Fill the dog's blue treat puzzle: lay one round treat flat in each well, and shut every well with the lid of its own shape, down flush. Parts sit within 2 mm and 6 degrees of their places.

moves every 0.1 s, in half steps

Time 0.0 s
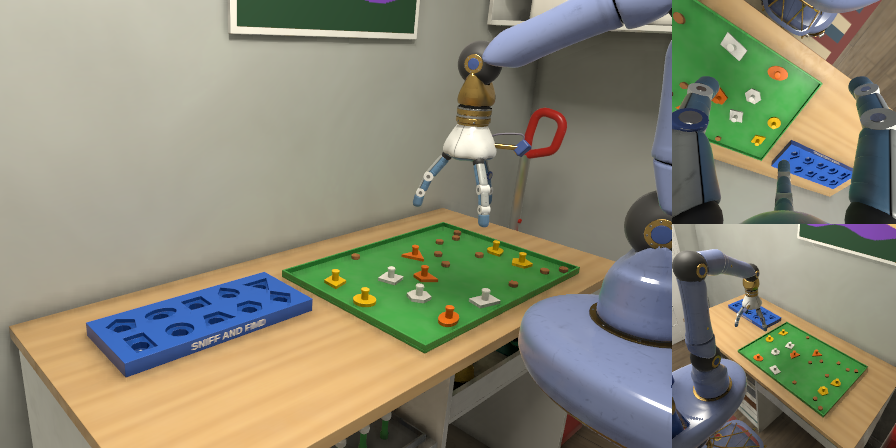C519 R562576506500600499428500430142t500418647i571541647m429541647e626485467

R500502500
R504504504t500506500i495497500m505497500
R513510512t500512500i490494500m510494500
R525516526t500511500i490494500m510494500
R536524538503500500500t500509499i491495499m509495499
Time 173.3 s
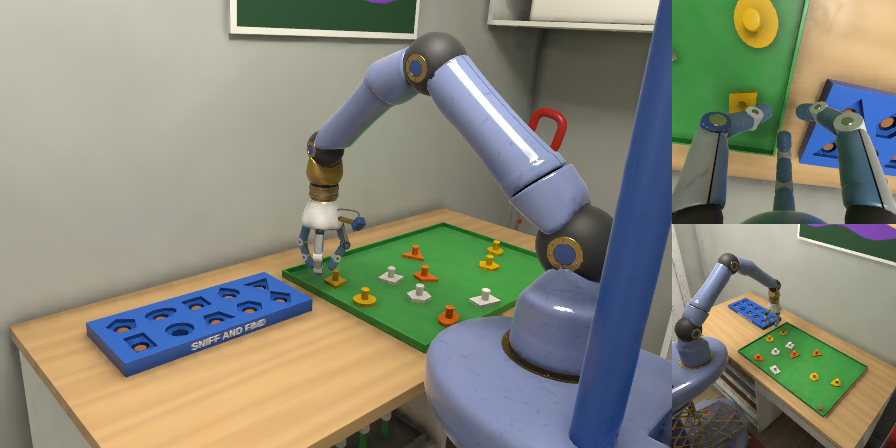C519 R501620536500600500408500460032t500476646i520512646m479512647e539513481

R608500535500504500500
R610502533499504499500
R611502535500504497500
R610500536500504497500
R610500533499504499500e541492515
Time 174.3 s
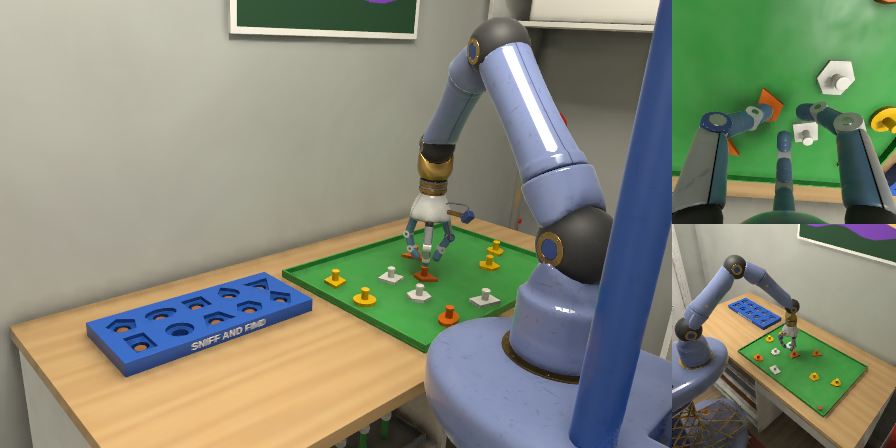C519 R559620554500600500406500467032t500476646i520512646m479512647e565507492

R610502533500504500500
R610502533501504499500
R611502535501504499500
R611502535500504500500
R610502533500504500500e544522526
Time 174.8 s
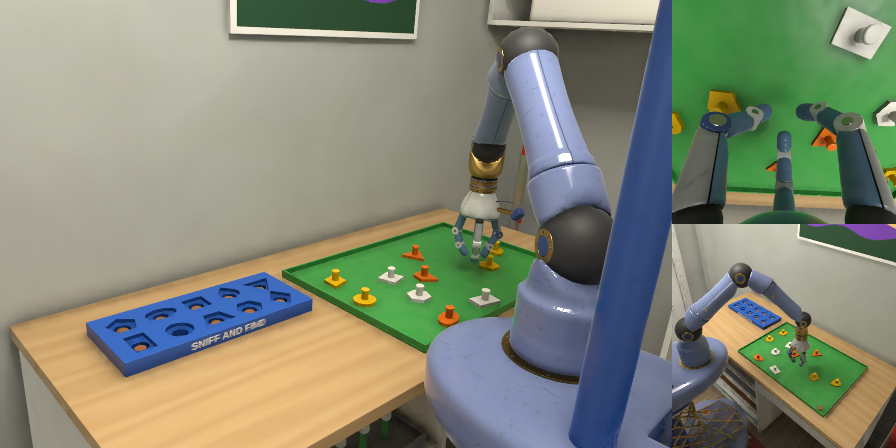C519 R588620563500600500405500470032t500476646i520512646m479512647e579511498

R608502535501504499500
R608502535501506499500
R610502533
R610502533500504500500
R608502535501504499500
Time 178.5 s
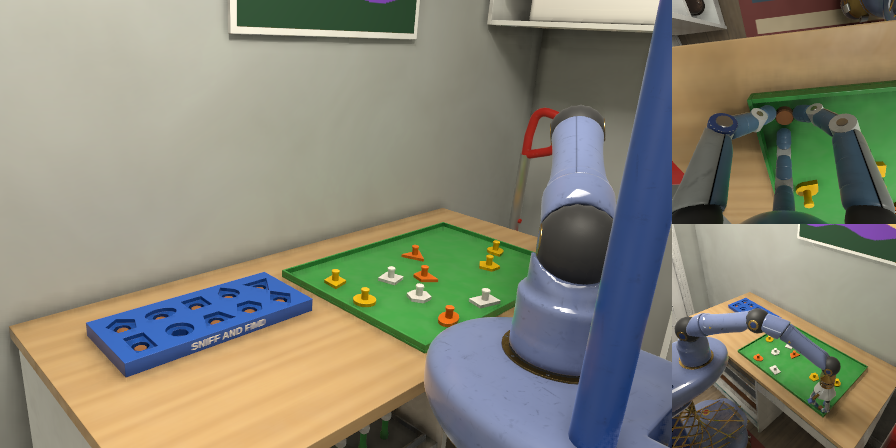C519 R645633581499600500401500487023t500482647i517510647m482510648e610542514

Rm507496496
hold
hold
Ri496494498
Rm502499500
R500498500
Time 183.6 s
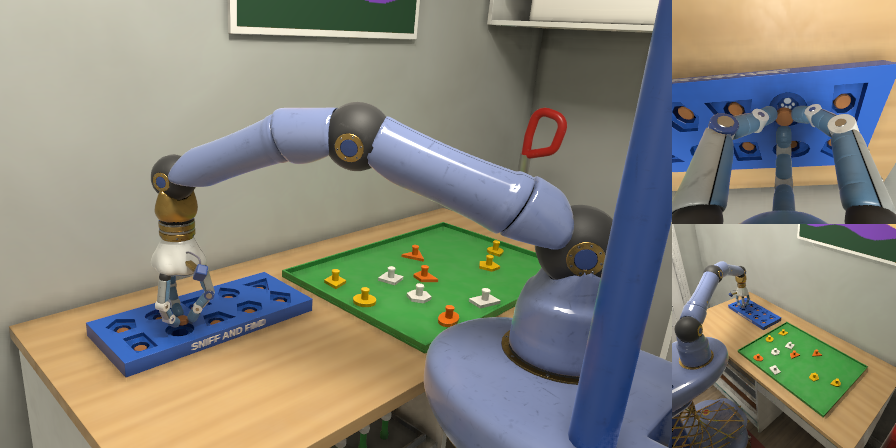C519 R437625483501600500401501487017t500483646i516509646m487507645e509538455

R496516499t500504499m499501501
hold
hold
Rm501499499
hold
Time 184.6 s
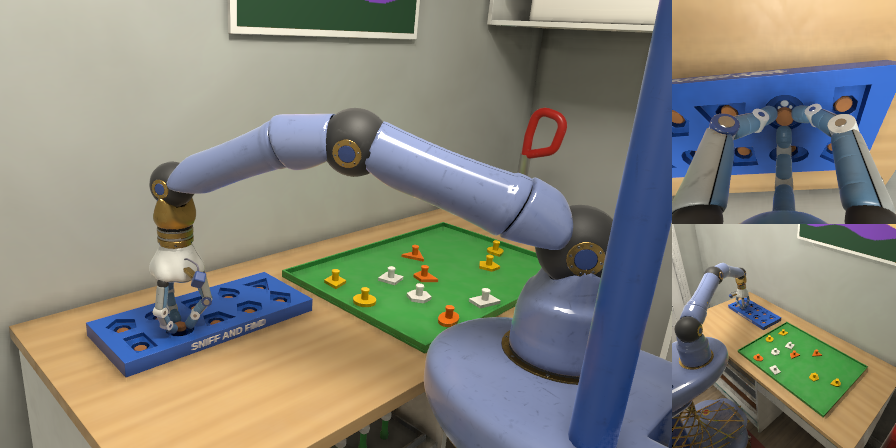C519 R436627483500600500401500487018t500483647i516509646m487507645e508540455

hold
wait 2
Rt500502499i498498499
Rt500499500i499500500
Ri501500500m499501500
Rt500498500i502501500m498501500
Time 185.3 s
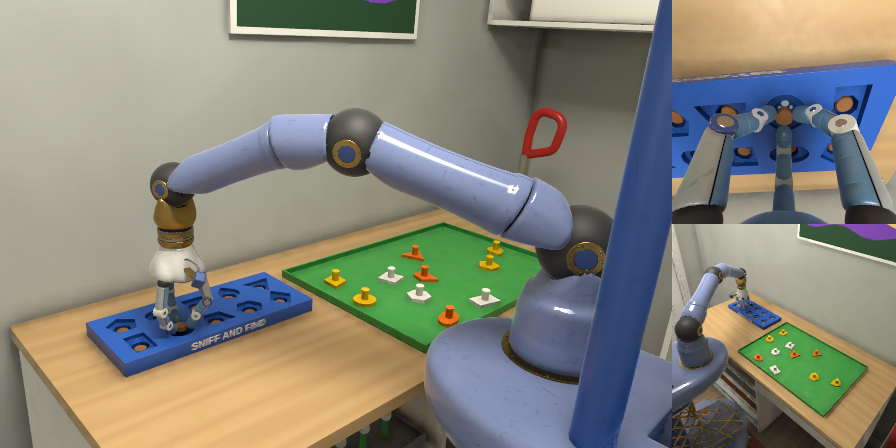C519 R436627483500600500401500487019t500481647i516510647m487507644e508540455

Rt500498500i503501500m497502500
Rt500497500i503501500m497502500
Rt500497500m497502501
Rm497502502
Rm497502502
Rm497501501
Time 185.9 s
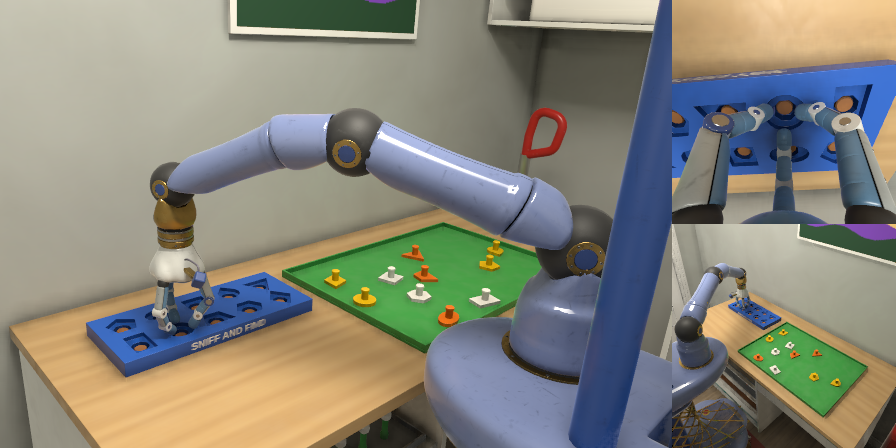C519 R436627483500600500401500487028t500477647i519512647m482511646e508540455

hold
hold
R497494500501506504500t500495500i504502500m496503500
R492488500502512510500t500489500i509505500m491506500
R489488500500516514500t500486500i513507500m487508501
R486490500500520514500m490506501
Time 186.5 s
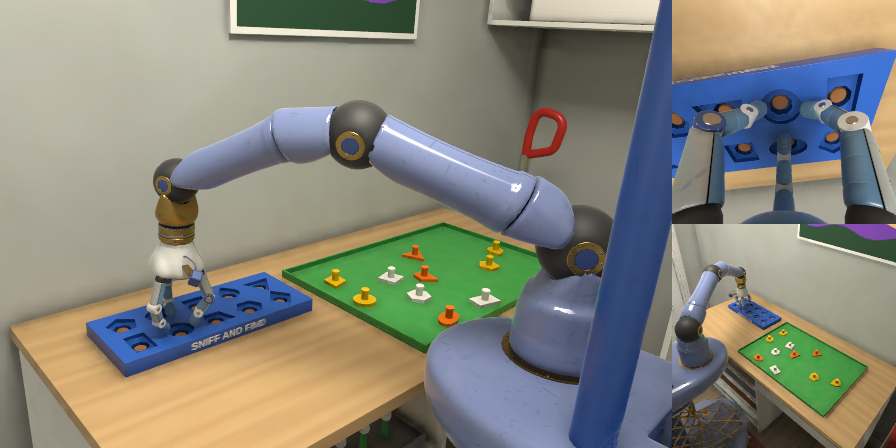C519 R435626483495600501400496493042t500470647i525514647m475514646e509537454

R486492500500522514500m494503500
R484492499500522517500
R486496500500522517500
R486498500500522517500
R489504500500518514500
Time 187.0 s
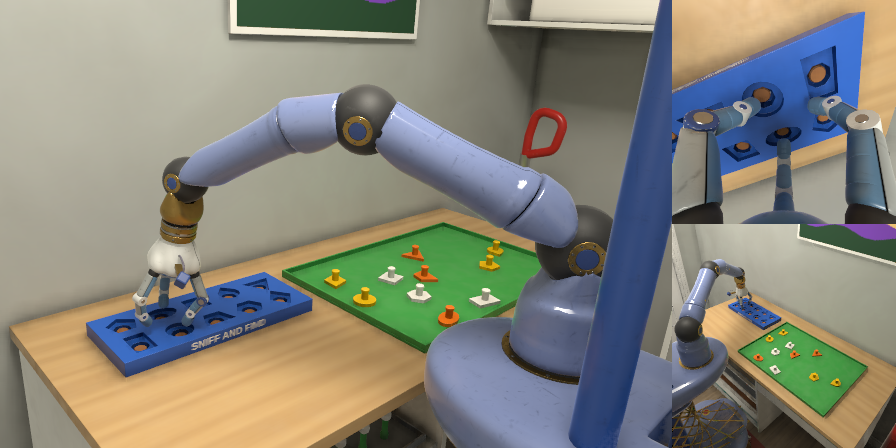C519 R430624483480598504403480515060t500462647i533519647m467519647e511532452

R490508502500514511500
R494514500502508507500
R499520499
R500520500
R501518501
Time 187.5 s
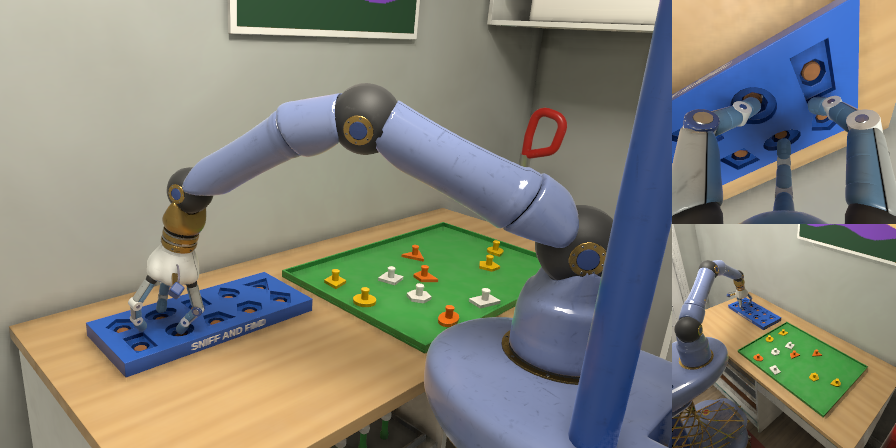C519 R429627483475597506406475521060t500462647i533519647m467519647e511532451

R500512500
R500508500
R499508501
R497506503t500499500
R496506504t500498500
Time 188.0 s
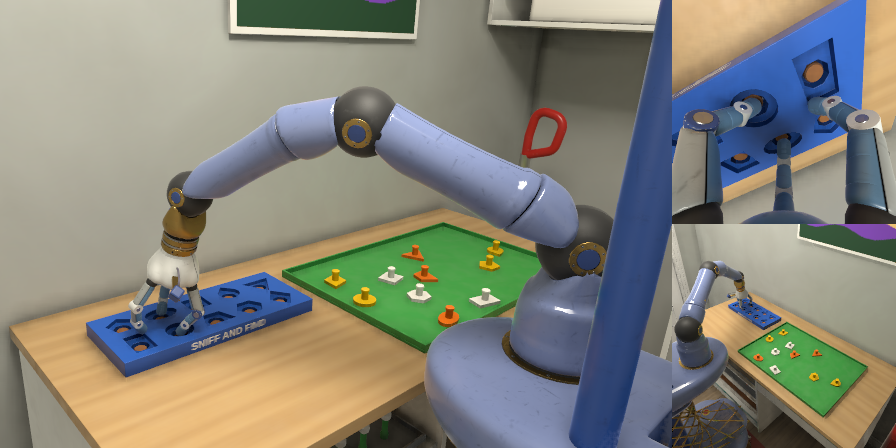C519 R428628483476597506406475521059t500463647i533519647m467519647e511533451

R496506504
R496506504
R496506504
hold
R496504501
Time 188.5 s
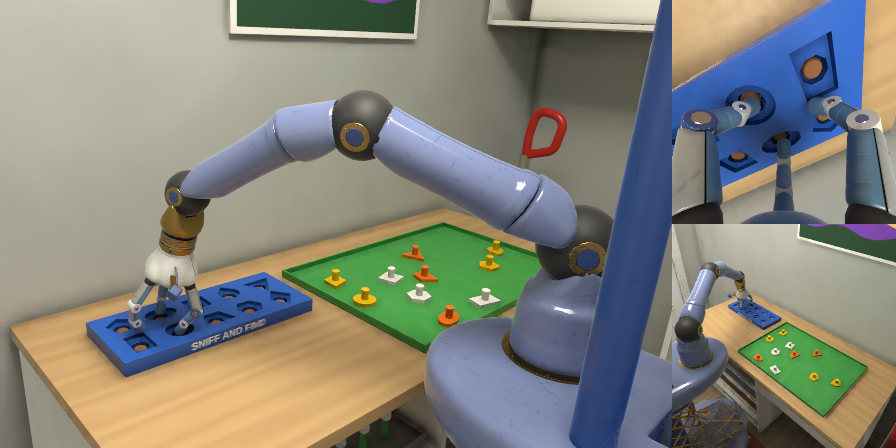C519 R428628484476597506406475521060t500462646i533519647m467519647e510534452

hold
R499502501
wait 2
R500500500t500499501
hold
R500498500
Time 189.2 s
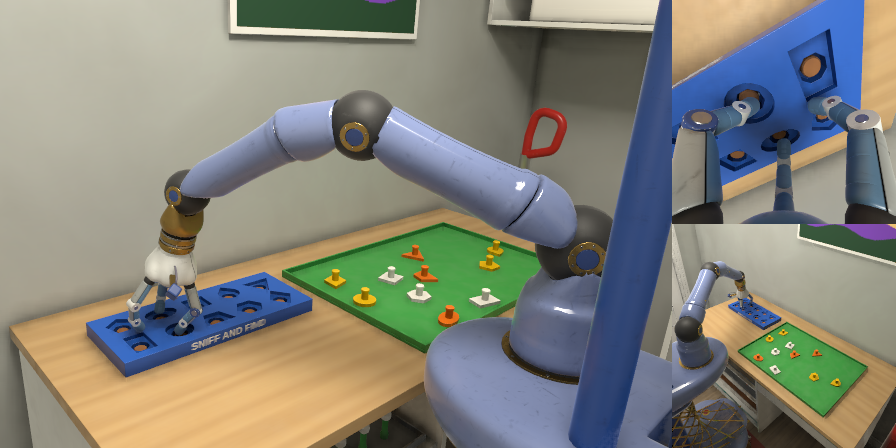C519 R427628484476597506406475521060t500461647i533519647m467519647e510534452

R500494500
R500484500
R501478499499500499500t500501499
R511482491497500492500
R522492485497500483500
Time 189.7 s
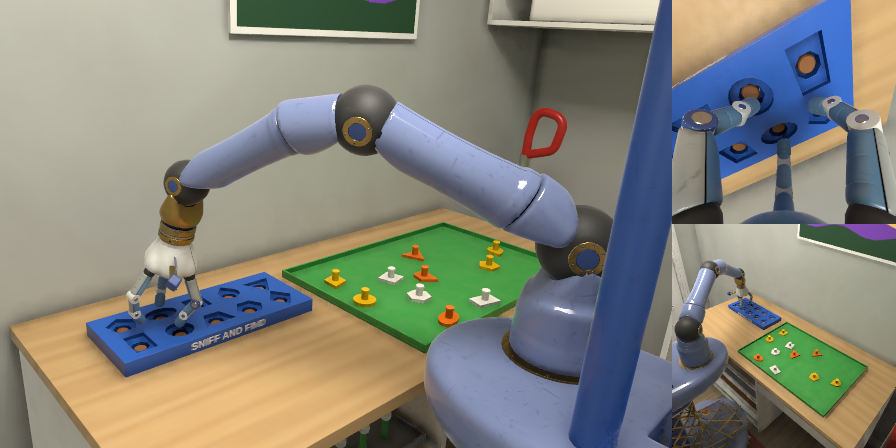C519 R428624484478597505405477521060t500462647i533519647m467519647e511532452

R531498480497500477500
R535502478494500475500
R534506480494500475500
R528508483495500479500
R517506488
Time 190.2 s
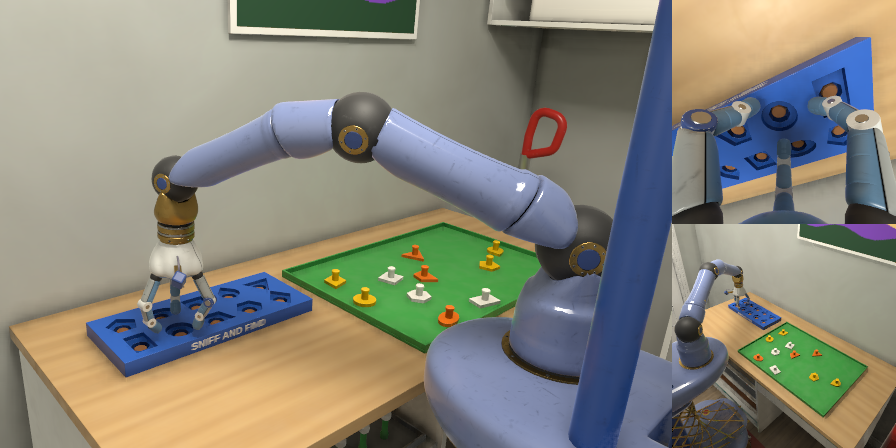C519 R437624478498600501402498522060t500462646i533519647m467519647e509535450

R507504496499500496500
hold
hold
R485502510503500511500
R468502522506500525500
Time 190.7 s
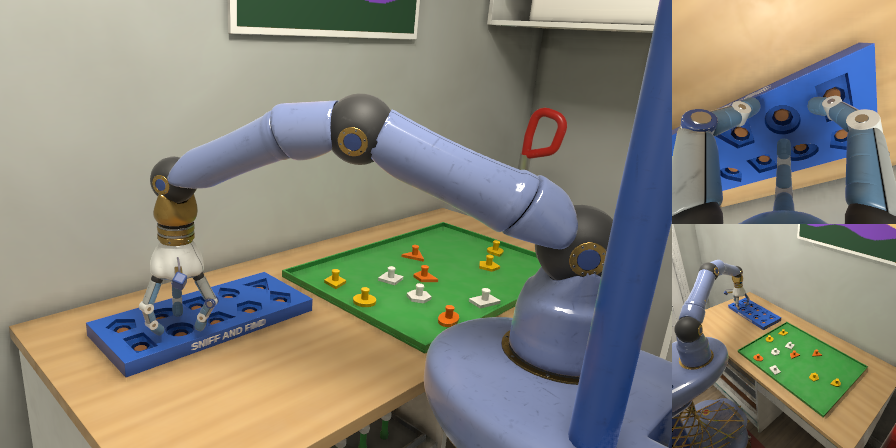C519 R436624478497600501402497522060t500462646i533519647m467519647e510535450

R462504528506500534500
R464506526506500531500
R478514517505500521500
R492520506
R499518501e496504493
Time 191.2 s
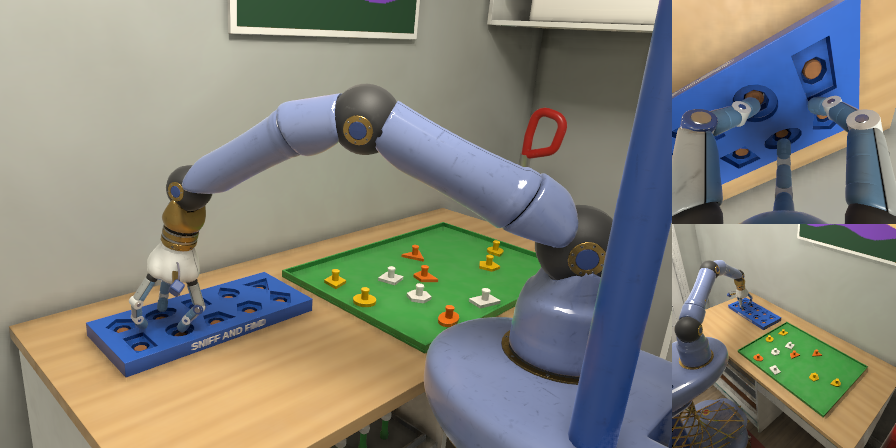C519 R429627484477597505405476521060t500462646i533519647m467519647e511532452

R500516500
R500512500
R501508501
R499508501
R496508501
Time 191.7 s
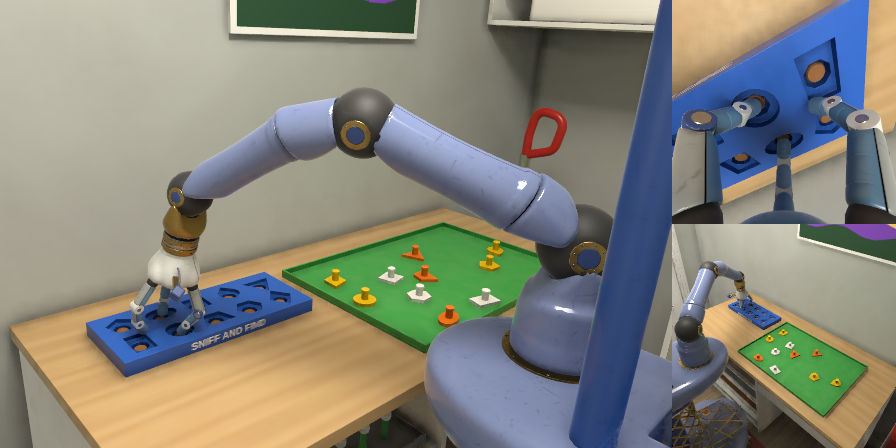C519 R429628483476597505405476521059t500463646i533519647m467519647e510533451

R494506503t500498501
hold
R496508504
R496508504
R496506504t500498502
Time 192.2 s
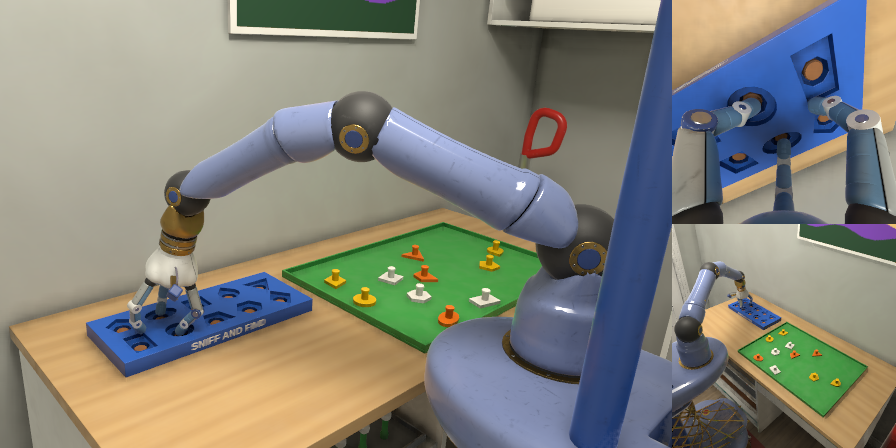C519 R428628484477597505405476521059t500463646i533519647m467519647e510534451

R497506503
hold
R499506501t500498501
hold
R500504500t500497500
hold
R500502500
R500500500
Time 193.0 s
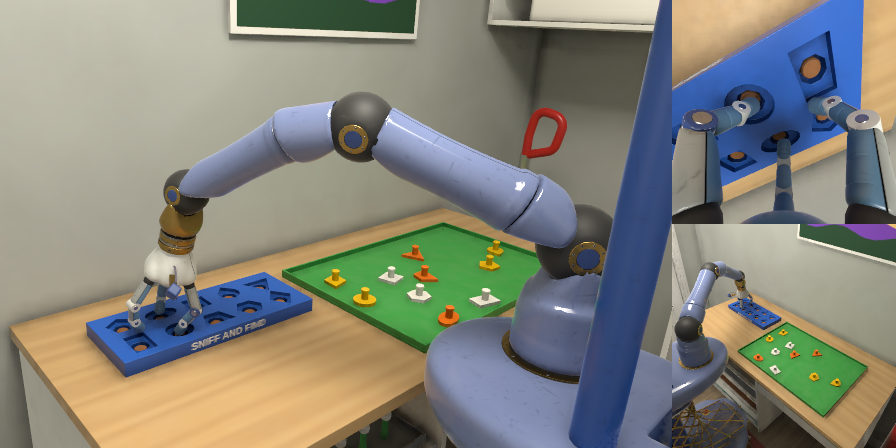C519 R427628484476597505405476521061t500461647i533519647m467519647e510534451

R501496501
R501486501
R503478500t500501500
R510482493498500493500
R521490487497500483500t500502499
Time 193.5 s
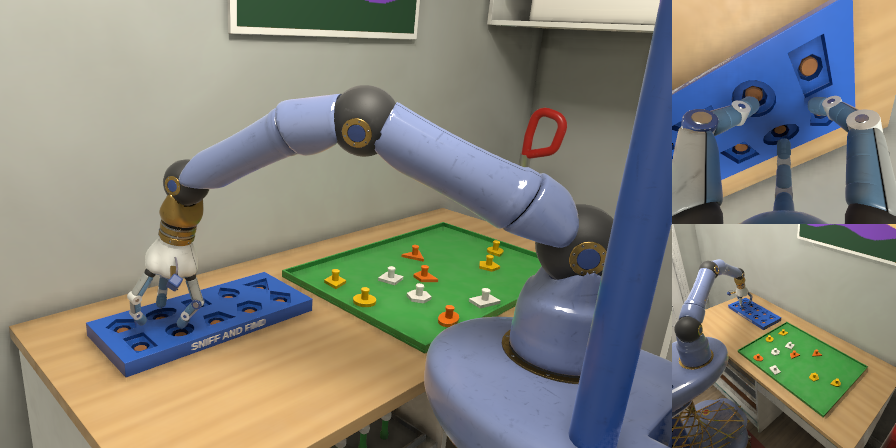C519 R429624483480598505405479521061t500461647i533519647m467519647e511532451

R531498480495500476500
R535502478494500475500
R532506478495500476500
R527506481495500479500
R517506488
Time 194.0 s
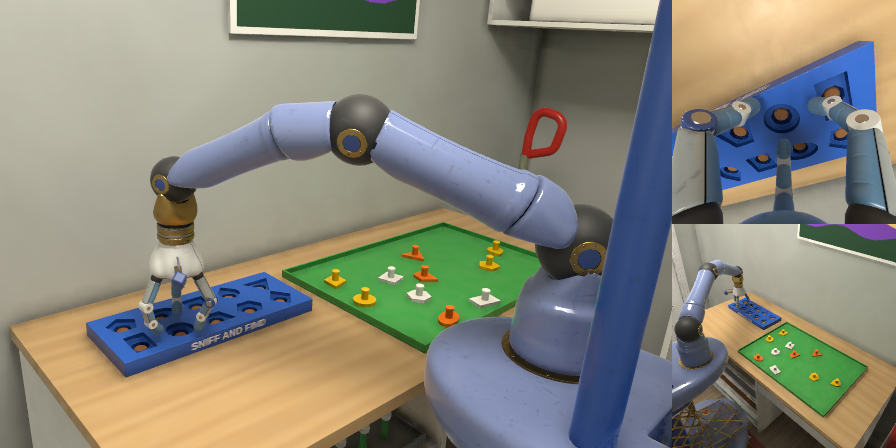C519 R437624478499600500402499522060t500462646i533519647m467519647e509535450

hold
hold
hold
R501492501t500502500i497499500m503499500
R506482506t500504500i495497500m505498500
R522482521t500504500
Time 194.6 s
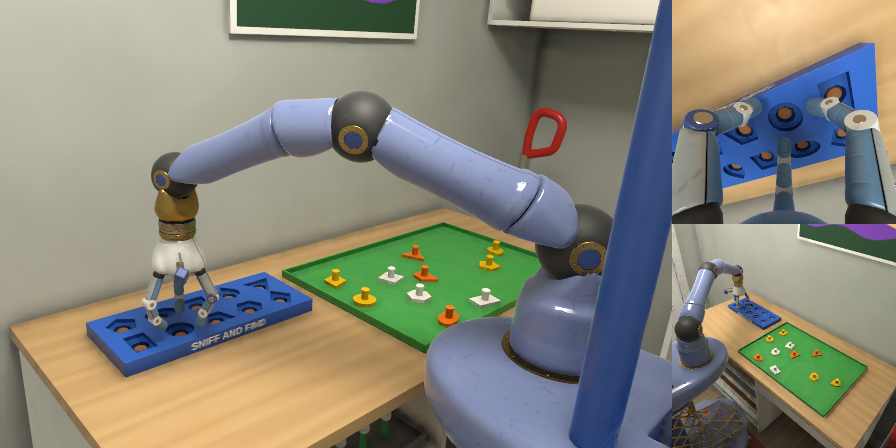C519 R439622479500600500402500522054t500465646i530517647m470518647e510534450

R540488539500500497500t500504500i496498500m504498500
R558494555t500501500i497499499m502498499
R568498565500498500500t500504499i494496498m506496498
R574500574t500500501i499499500m500499500
R579500579t500503499i496498499m504498499
